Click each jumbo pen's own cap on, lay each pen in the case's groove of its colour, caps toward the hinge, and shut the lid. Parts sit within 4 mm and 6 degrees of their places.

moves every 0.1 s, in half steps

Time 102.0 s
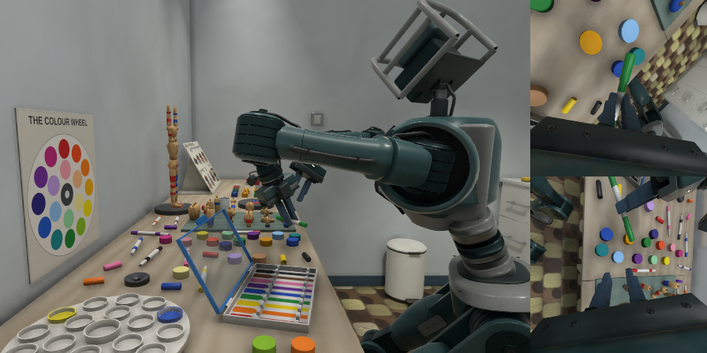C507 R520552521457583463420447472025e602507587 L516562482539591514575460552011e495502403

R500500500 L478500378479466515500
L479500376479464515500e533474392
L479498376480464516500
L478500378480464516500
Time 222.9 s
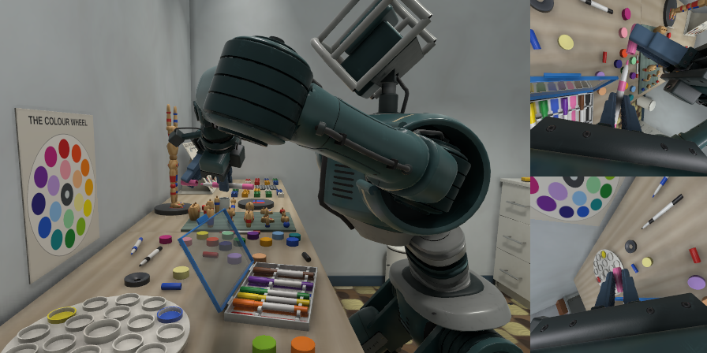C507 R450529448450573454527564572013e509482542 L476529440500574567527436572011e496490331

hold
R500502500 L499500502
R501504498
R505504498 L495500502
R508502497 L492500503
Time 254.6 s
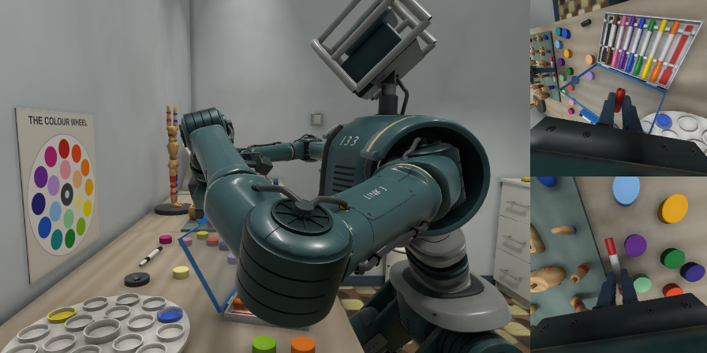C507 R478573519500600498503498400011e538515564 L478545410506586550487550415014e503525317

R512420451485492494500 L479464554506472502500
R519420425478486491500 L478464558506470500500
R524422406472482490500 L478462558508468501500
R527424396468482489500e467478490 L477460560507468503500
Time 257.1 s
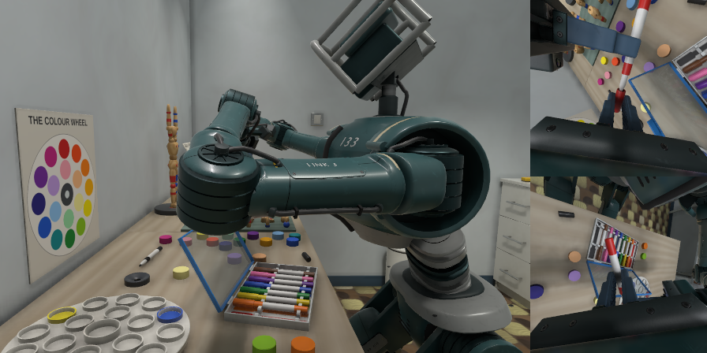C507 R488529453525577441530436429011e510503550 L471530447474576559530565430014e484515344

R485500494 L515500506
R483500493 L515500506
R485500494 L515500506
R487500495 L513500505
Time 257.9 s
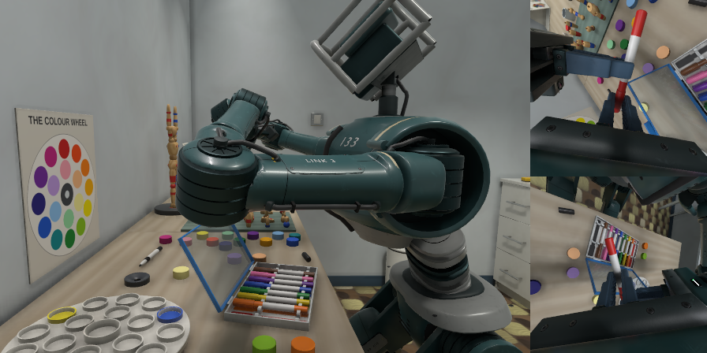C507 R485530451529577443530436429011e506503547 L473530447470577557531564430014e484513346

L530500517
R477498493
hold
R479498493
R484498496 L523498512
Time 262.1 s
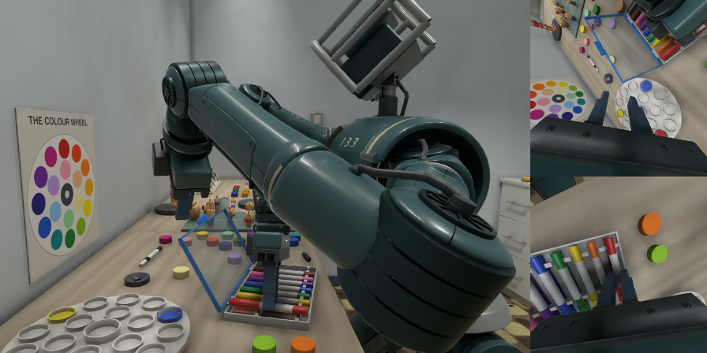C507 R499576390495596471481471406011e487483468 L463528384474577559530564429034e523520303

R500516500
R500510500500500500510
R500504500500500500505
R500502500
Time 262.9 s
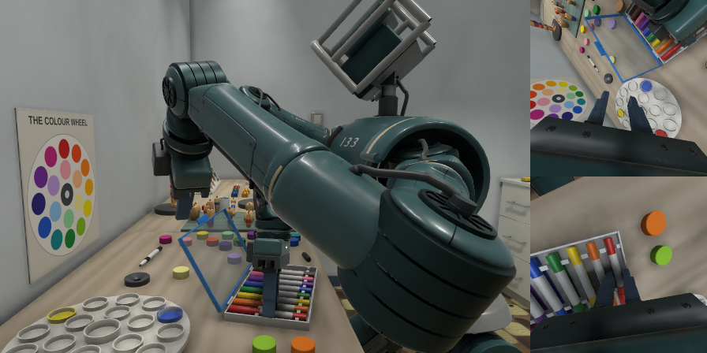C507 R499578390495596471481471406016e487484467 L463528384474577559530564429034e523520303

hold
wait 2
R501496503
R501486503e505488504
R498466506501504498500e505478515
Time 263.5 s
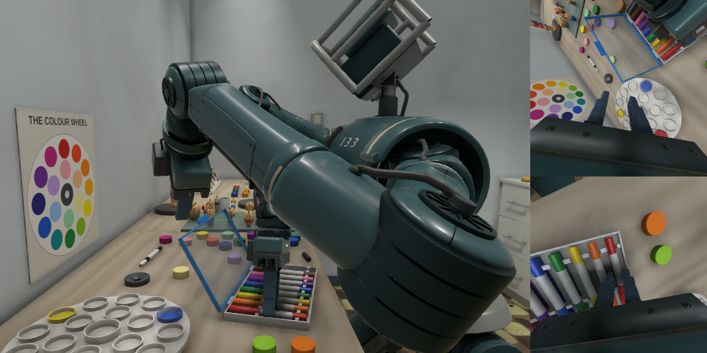C507 R499577391495596471481471406016e488483467 L463528384474577559530564429034e523521303

R493448510502510496503e505474528
R481432518501528492500e505468544
R470424529501548487508e508466553
R460418539501568481500e513460562
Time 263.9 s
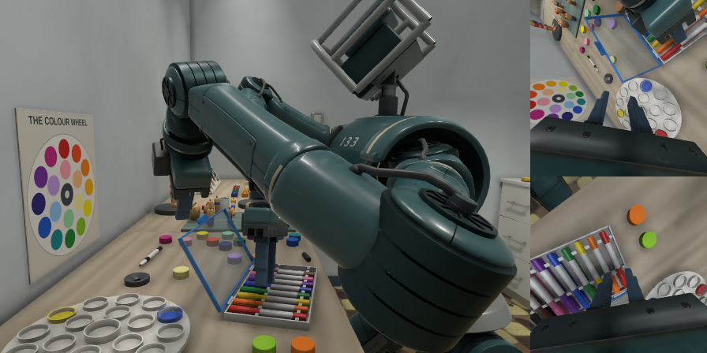C507 R495564394495596473461473412024e489476476 L463528384474577559530564429034e524520303

R453418545501580477504e519460562
R450418546503584477500e523462559
R449420548503586477504e526464552
R449422548503586477500e529464545
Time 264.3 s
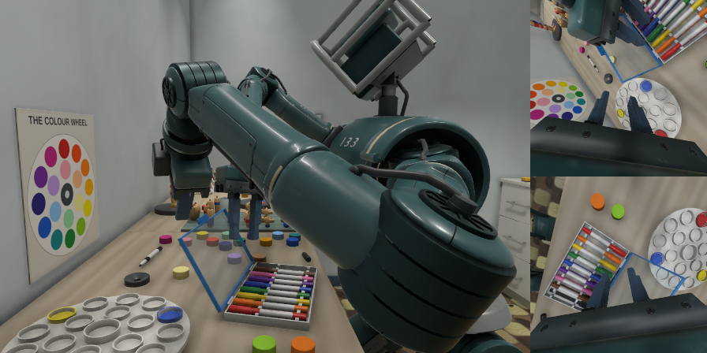C507 R487548403496597476419483445032e493468488 L463528384474577559530564429034e523520303

R449426550504586480500e529466538
R449440548503586482500e527472529
R449460548503586482500e525476519
R447478547503588482500e521482513
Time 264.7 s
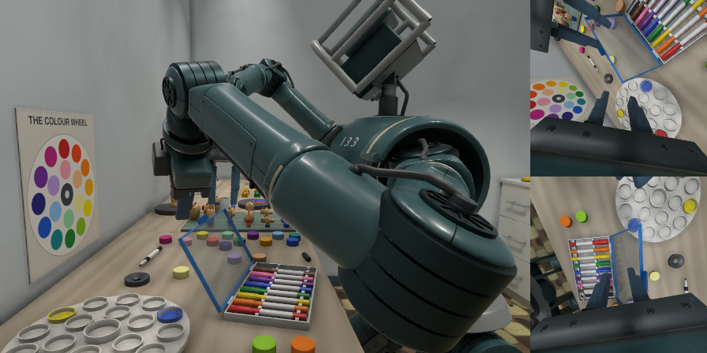C507 R474533415497598480401499513032e499462495 L463528384474577559530564429034e523520303

R449492548505586483503e505496513
R449498548504586484500e491510520
R449500550504588484500e488516523
R449502548505588487500e486520522
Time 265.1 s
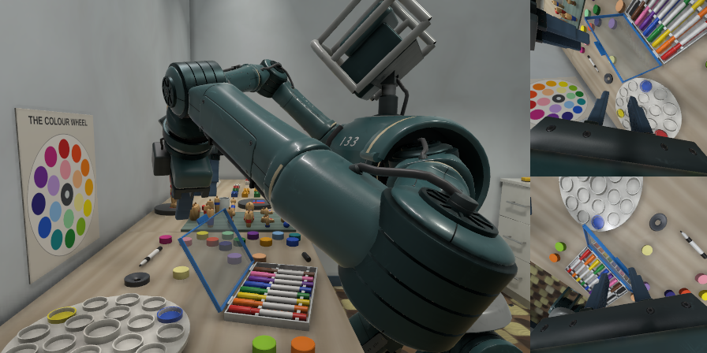C507 R463532426498599484429510570035e499463499 L463528384474577559530564429034e524520303

R449502548505588487500e488518519
R450500546505586489500e489518517
R449500548505588489500e489520517
R449506548505588489500e488518512
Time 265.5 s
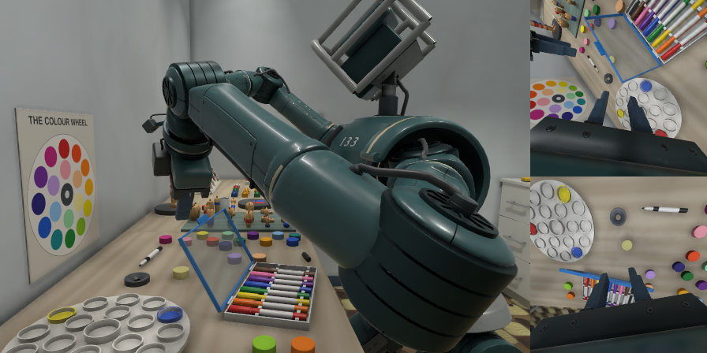C507 R453532436498599488486511598035e496467503 L463528384474577559530564429034e524520303

R449516550506590492500e487520510
R449534548506588492500e483526510
R449552548505588493500e476538511
R449566548505588493500e473546512
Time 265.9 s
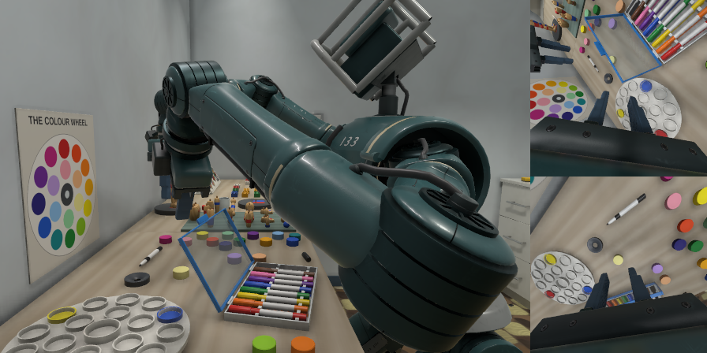C507 R442539446499600493550507586035e492473505 L463528384474577559530564429034e524520303

R449574548505590493500e472550510
R449576548506588496500e474548504
R449578548506588496500e475552502
R453574545505584498500e474558504
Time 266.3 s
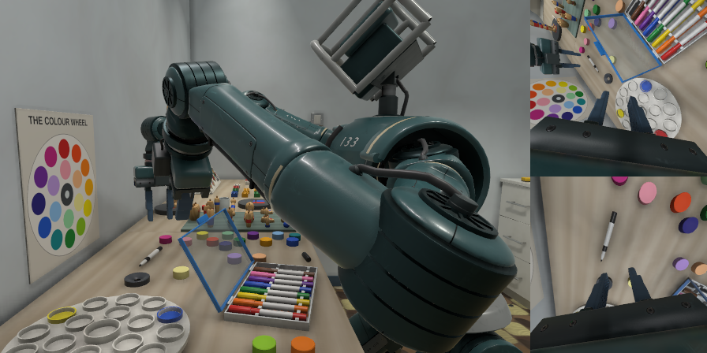C507 R431555457500600497592501538035e486484506 L463528384474577559530564429034e524520303

R456568542507578499500e480554502
R467552532504560500500
R476534520504540502500
R487516510502520501500
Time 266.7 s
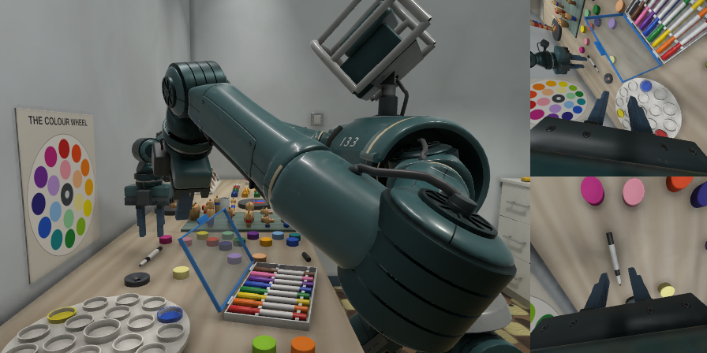C507 R423566464500600500600500494035e483493506 L463528384474577559530564429034e523520303

hold
hold
hold
hold
R499510502
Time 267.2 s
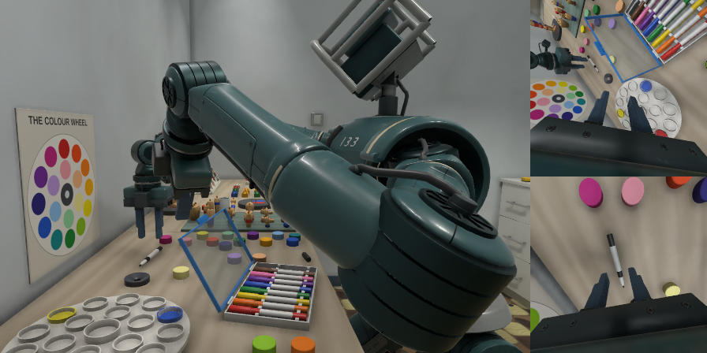C507 R423567465500600500600500491035e483493506 L463528384474577559530564429034e523520303

R499522502
R498540504e494530508
R498550506e492538508
R498550504
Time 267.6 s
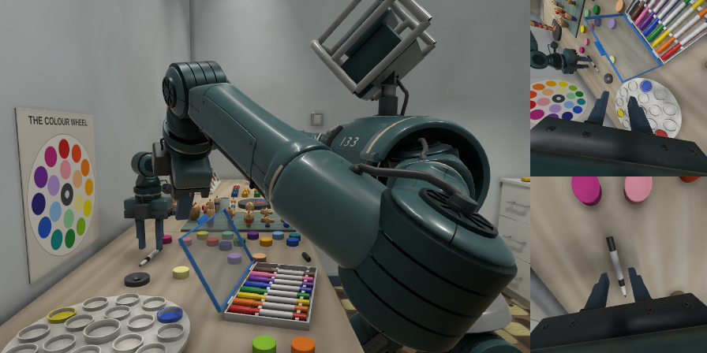C507 R423576466500600500600500491035e481498507 L463528384474577559530564429034e524520303

R499538502
R500526500
R500516500
hold
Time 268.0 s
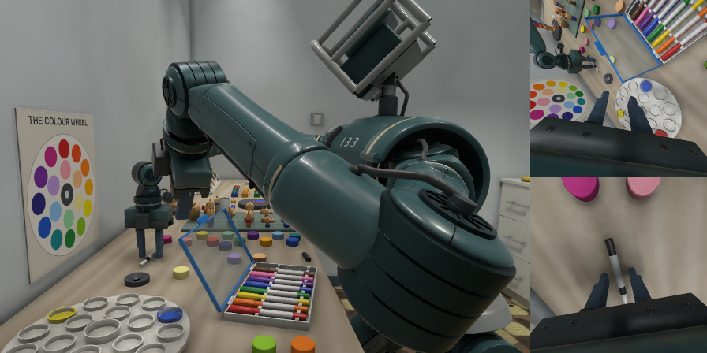C507 R422581466500600500600500491035e481502506 L463528384474577559530564429034e523520303

R500502500
R500500500500498500465
hold
hold
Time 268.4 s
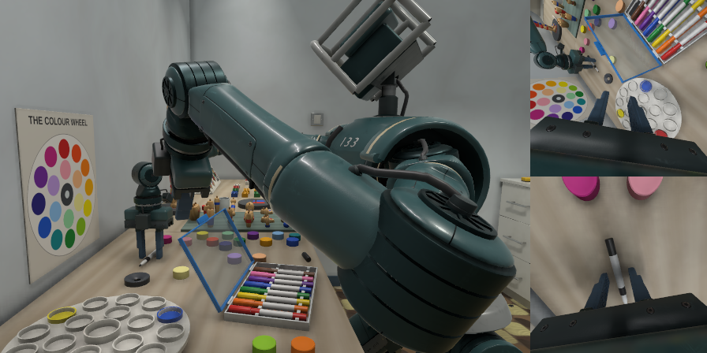C507 R422581466500600500600500492035e481502506 L463528384474577559530564429034e523520303

hold
hold
hold
hold
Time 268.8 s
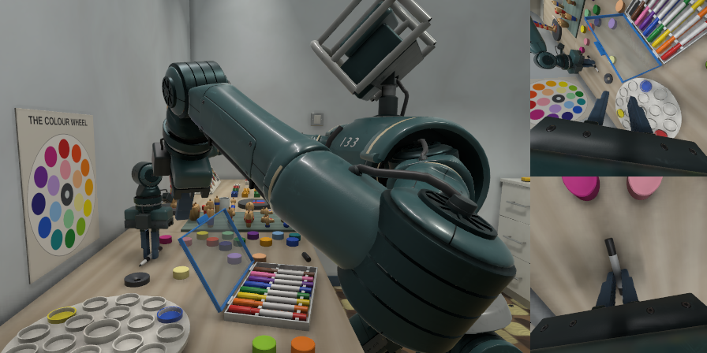C507 R423581466500600500600500492011e481502506 L463528384474577559530564429034e523520303

hold
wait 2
R500488500 L504504510498496495500
R500472500 L510508522496490490500
R502448505500494500500 L519512538492482483500
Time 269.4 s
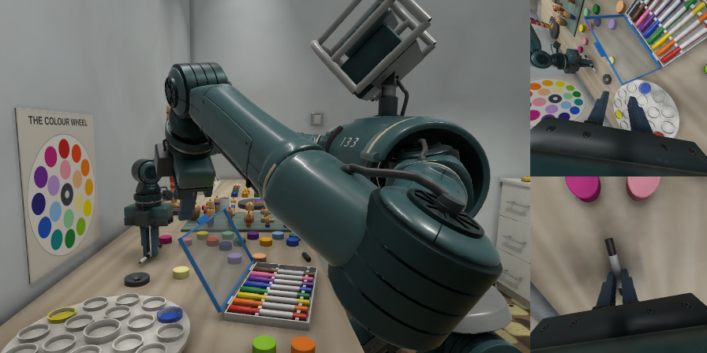C507 R422578466500600500600500492011e481501507 L464529386475578557535562430034e521520304

R508432512500484500500 L525518550488474477500
R519422523500466500500e523454533 L529520560488470473500e439482537
R528422536500446500500e531452546 L532522563486468472500
R536422548500430500500e538460559 L534522562485466474500
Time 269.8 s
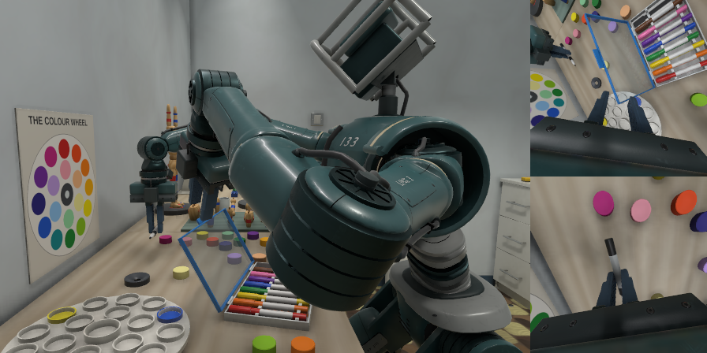C507 R426563470500600500599500516011e485492514 L470533398479587545559547435034e509517312

R542426555498420499500e542468565 L534522564484464476500
R544440555498416499500 L532522563483462478500
R544456555501416498500 L532522563483462478500
R544476555501416498500 L530522563483462480500
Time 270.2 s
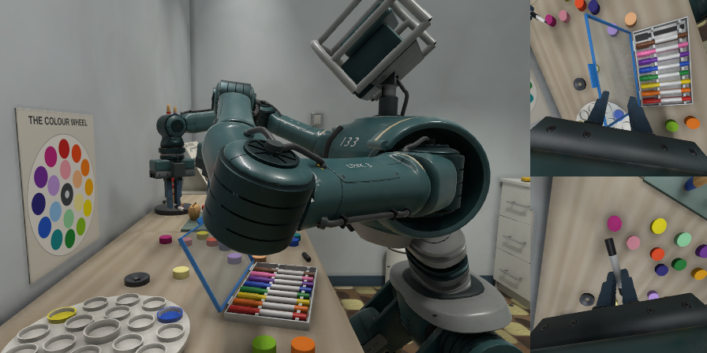C507 R435550482500600500572500569011e494488528 L477538412485595529581528449034e495513326

R544490555500416500500e542506559 L530522563482462481500
R544498555500416500500e544508555 L531522565481462483500
R544498555500416500500e545512554 L532522563480460485500
R544500555501416498500e545518552 L532522563479460487500
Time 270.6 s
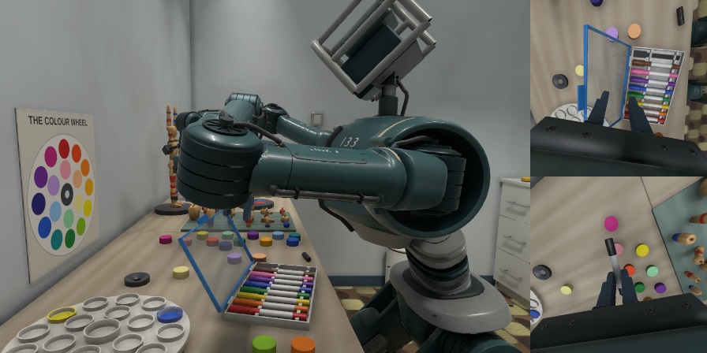C507 R445548494499600500518500598011e504490540 L483543426492599512595511472034e484507346

R544500555501416498500e546522550 L532522563481460490500
R544500555500416500500e550522547 L532524563480460491500
R544500555500416500500e553520544 L532522563478462491500e492470601
R543500553500418500500 L530520563479462493500e503460597
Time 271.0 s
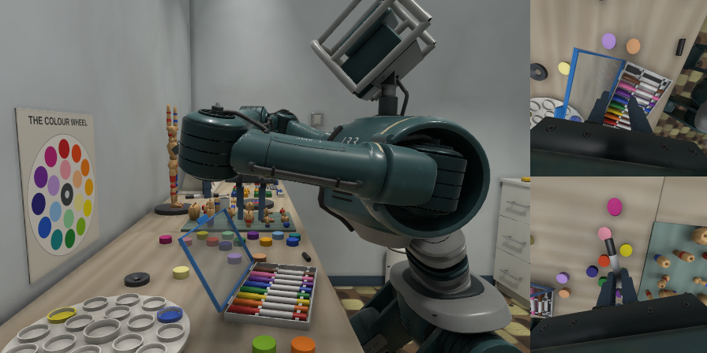C507 R454548506499600500458500591011e515494551 L490548439499600495600501499034e480502368

R538500549501424498500 L526518557480466496500e508470590
R528500536501442498500 L521516542486474498500
R519500523500462500500 L514510528492482499500
R511500511500482500500 L507504514496490500500
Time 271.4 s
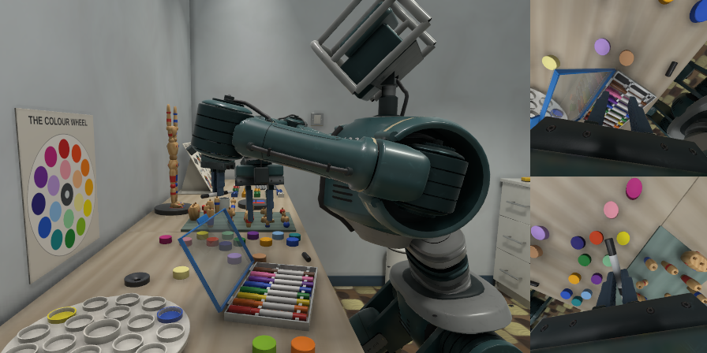C507 R461548514500600500424500565011e522498556 L495551449503599484598500520034e481499384

hold
L500500500
hold
R500500500500500500500
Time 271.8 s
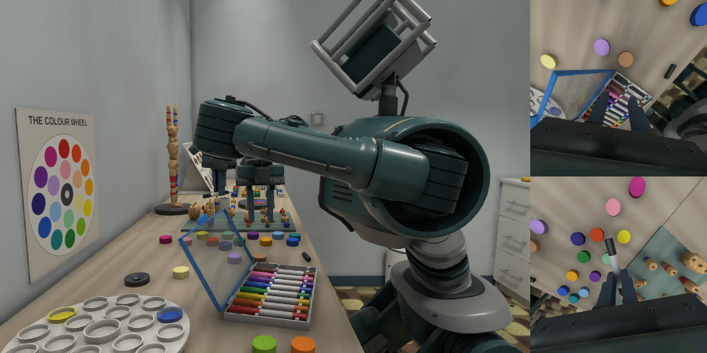C507 R461548514500600500422500563011e523498557 L495551449503598483598501521034e481498385

hold
B496498500
B486492501
B472485502
B459479502
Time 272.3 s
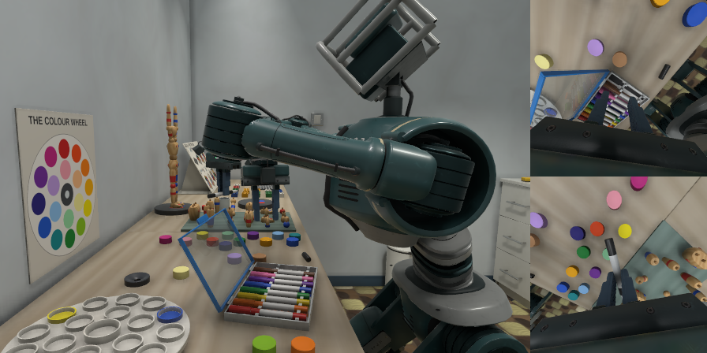C507 R466549517500600500422500563011e528498559 L500552452503599483598500521034e487498387

B452475502
B452475502
B458478502
B469484502
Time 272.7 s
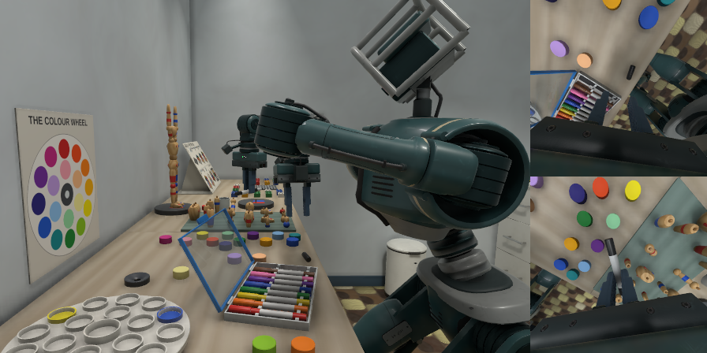C507 R486548527500600500422500562011e547499570 L520551463503598483598501522034e507498398

B484491501
hold
hold
R498500499
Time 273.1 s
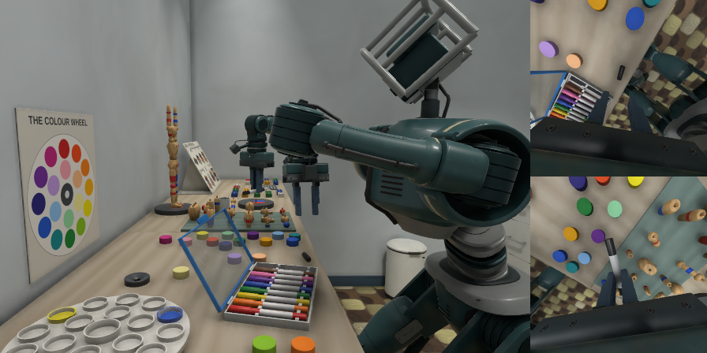C507 R489549529500600500422500562011e551499572 L524551465503598483598501522034e511498400

hold
hold
L500502500
L500514500
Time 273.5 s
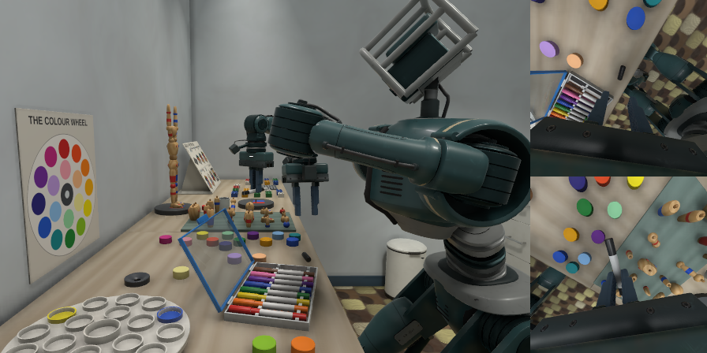C507 R489548529500600500422500562011e551498572 L524552465503599483598501522034e511498400

L502530501500502500500
L503550499
L504562500500502500500
L502556501500502500500
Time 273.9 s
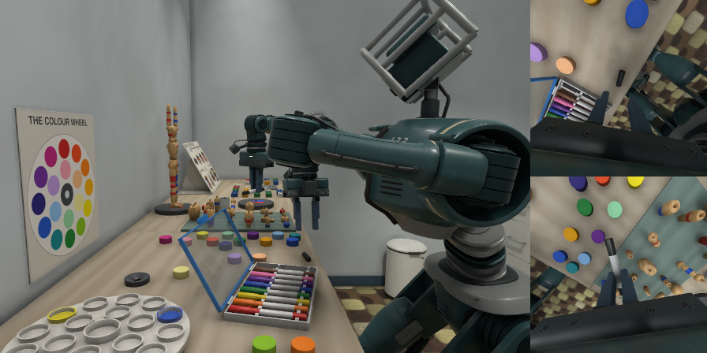C507 R489548529500600500422500562011e551498572 L524561465503598483598501521034e510503400

L502540501
L502520501
hold
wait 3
L499500497
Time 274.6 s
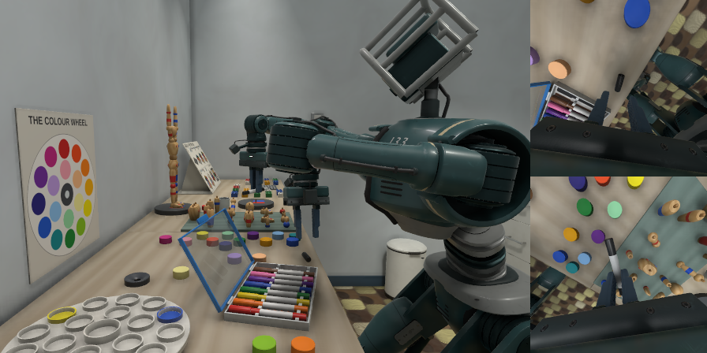C507 R489548529500600500422500562011e551498572 L525566465503598483598501520034e510506401

L497500497
hold
hold
hold
L500510500
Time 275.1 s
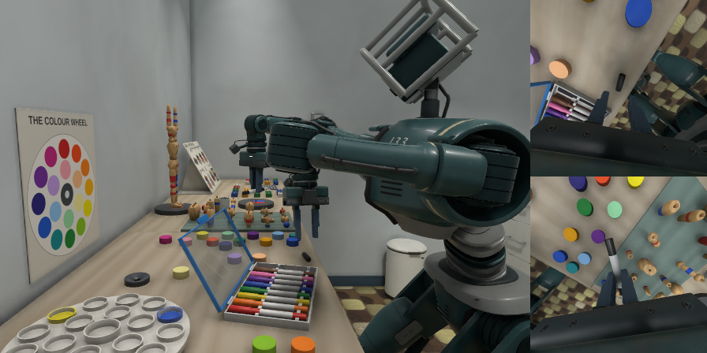C507 R489548529500600500422500562011e551498572 L524566464503598483598501520034e510506400

L503524499501502498500
L503540499
L500550500
L500550500
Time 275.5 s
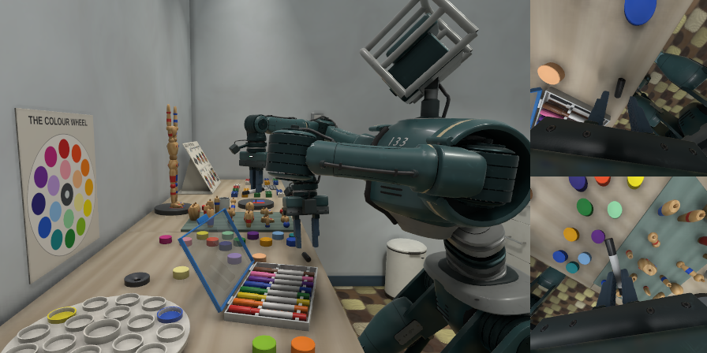C507 R489548529500600500422500562011e551498572 L524574464504598483598500519034e509510400

L502540501
L502526501
L500516500
hold
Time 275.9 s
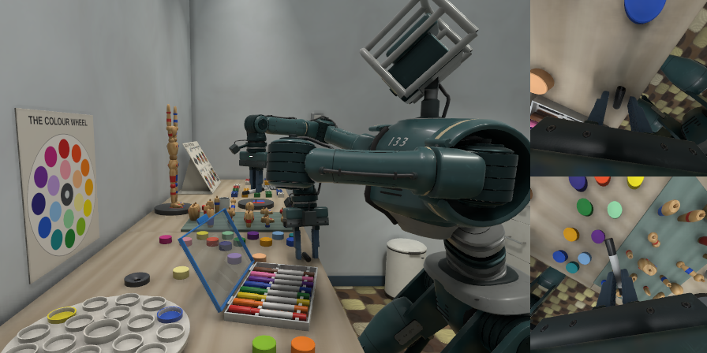C507 R489548529500600500422500562011e551498572 L524580464503598483598500519034e509513401

L500502500
L500500500500500500466
hold
hold
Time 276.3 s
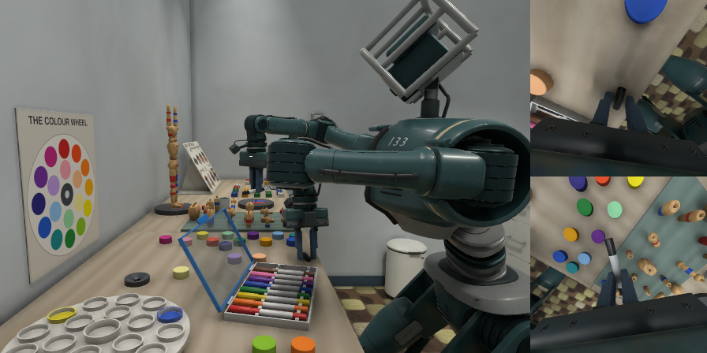C507 R489548529500600500422500562011e551498572 L524581464503599483598500519021e509513401

hold
hold
hold
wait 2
R504496486497490501500 L500486500
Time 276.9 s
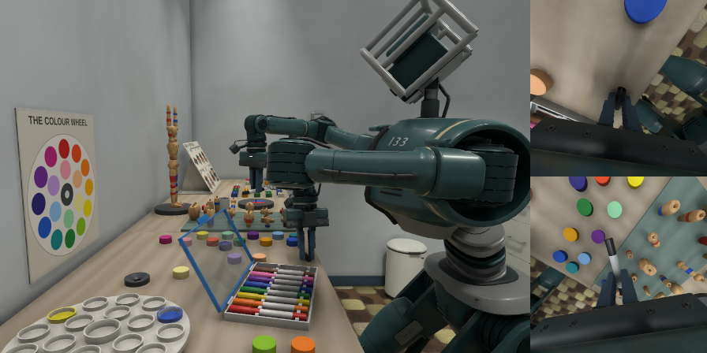C507 R489548529500600500422500562011e551498572 L524581464503599483598500519014e509513401

R509490469492478503500 L498468499500502500500
R516482446486460507500 L492446499504508500500
R520476426482446512500 L483430499510520498500
R524472412480436516500 L468426499518540494500
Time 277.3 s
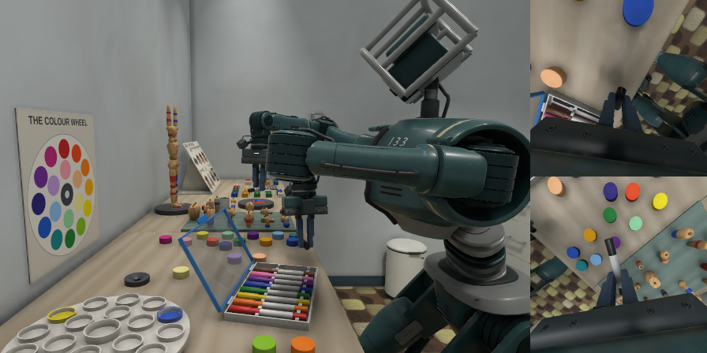C507 R492545518496599491408500539011e551499572 L523570464503599486599499512014e509509398

R526472409480432517500 L453430498527560492500
R526472409481432520500e497490497 L443434496535574495500
R526470407482434523500 L436436497540582502500
R526470407482434527500 L434438496543586507500
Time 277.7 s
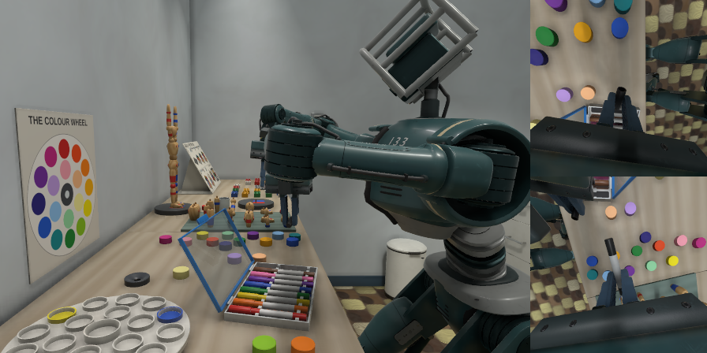C507 R498539499490596474401487491011e550497571 L511555464504600508592500462014e509508384

R526472407483434530500 L434440496541586511500
R526472409484436532500 L434440496541584517500
R526470407485438535500e480486485 L434438496542582524500
R526470407486438539500e479484483 L432438497543580531500
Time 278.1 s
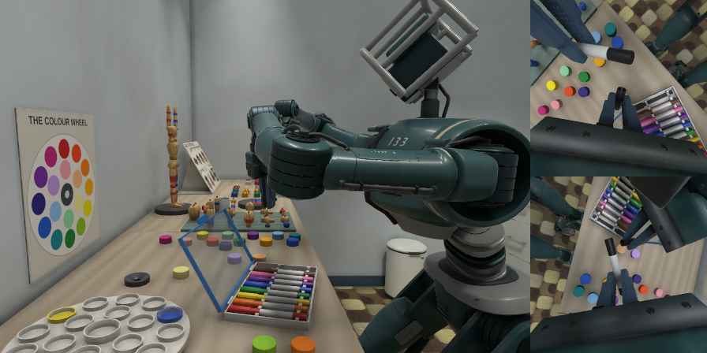C507 R503532479484589457422462451011e546495568 L498542463505594535552527419014e510512373

R525472411487440540500 L434440498542576535500
R521478415490446539500 L438442498540572539500
R515482419491454537500 L442446499539568542500
R504494439492468529500 L460464503532552537500
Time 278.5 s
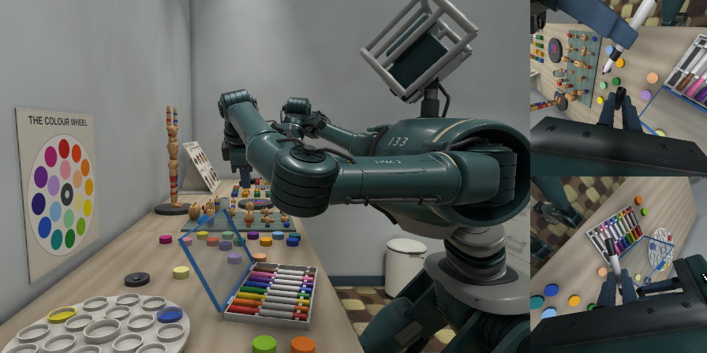C507 R508527460479580444461440430011e539493563 L484530462506581558495558419014e511516369

R495504456494480519500e478496480 L477484508522536529500
R489510476497490507500 L495502511513520516500
R487512490 L505510509
R492508499500500500500 L507508505
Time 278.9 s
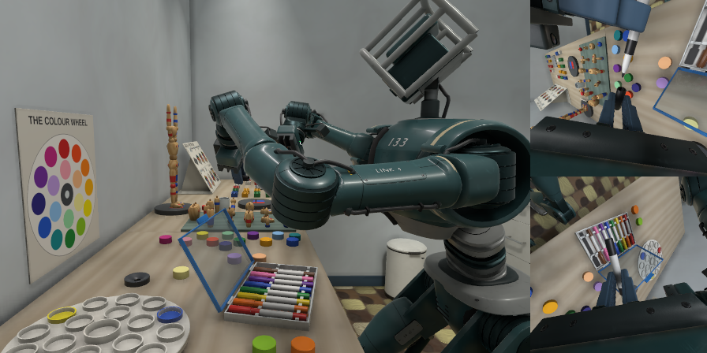C507 R506529454478577440473436428011e535493560 L482528463506575566473564428014e511520368

R496502500
L502500501
R500500500
hold
hold
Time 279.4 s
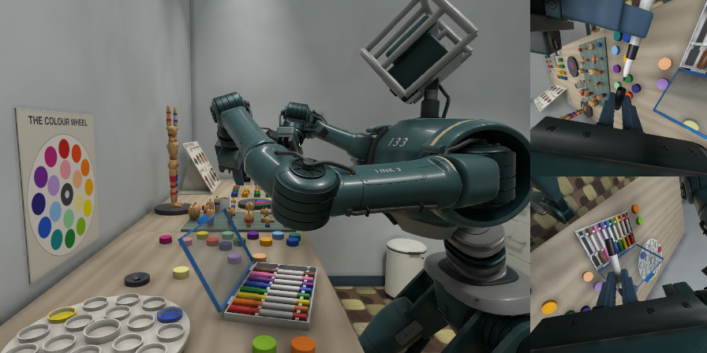C507 R505529454478577440473436428011e535493560 L482529464506575565473564428014e511520368

R497500501 L502502501501500503500
L504504502501498503500
R495500502 L507504499
R490500502 L510500498
